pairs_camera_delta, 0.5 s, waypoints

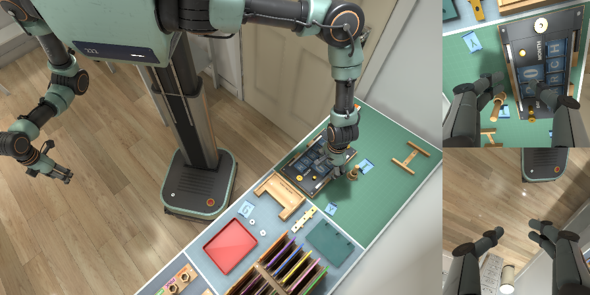R -573 105 1005, 10 49 87, 97 16 -19, 41, tips 0 -30 145, 12 28 147, -12 28 147. L 394 76 1043, 14 52 84, -47 -71 52, 41, tips 0 30 146, 12 -28 147, -12 -28 147. Base. Camera 1069, -10 -49 -87

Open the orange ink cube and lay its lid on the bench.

R: position x=-1 y=+0 z=+0 grip=+1 thumb thumb_x=+0 thumb_y=-1 thumb_z=+0 index index_x=+0 index_y=+0 index_z=+0 middle middle_x=+0 middle_y=+0 middle_z=+0 | L: position x=-2 y=+0 z=-3 rotation rx=+0.5 ry=+0.3 rz=+1.7 grip=+1 thumb thumb_x=+0 thumb_y=+0 thumb_z=+0 index index_x=+0 index_y=+0 index_z=+0 middle middle_x=+0 middle_y=+0 middle_z=+0 | base forward=+0 left=+1 turn_left=+0.0
